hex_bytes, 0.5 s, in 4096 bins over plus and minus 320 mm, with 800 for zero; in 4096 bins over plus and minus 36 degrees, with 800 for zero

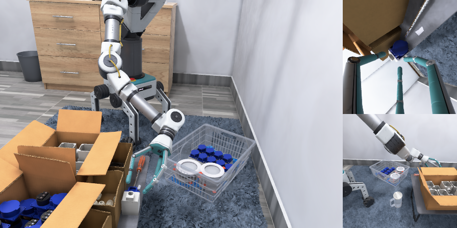R -64 593 690, -31 44 -84, 91 39 -14, 49, tips 0 -54 200, 17 10 200, -17 10 200. Base. Camera 915, 2 42 91, 100 -4 0

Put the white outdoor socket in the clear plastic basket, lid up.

87980A85D800800800B7D800800800800800800800800800800800800
